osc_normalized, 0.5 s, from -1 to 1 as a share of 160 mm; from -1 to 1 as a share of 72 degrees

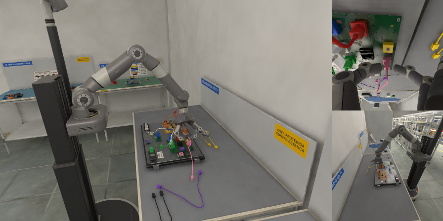R 649 -72 78, 1 -41 -91, 100 -4 2, 26, tips 0 -25 158, 30 125 157, 0 24 160, -30 125 157. Base. Camera 302 -1188 739, 18 92 -36, 98 -21 -6

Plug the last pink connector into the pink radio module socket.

[-0.024, -0.011, 0.523, 0.010, -0.007, -0.129, 0.67, 0.000, 0.000, 0.000, 0.000, 0.000, 0.000, 0.000, 0.000, 0.000, 0.000, 0.000, 0.000, 0.000, 0.000, 0.000]
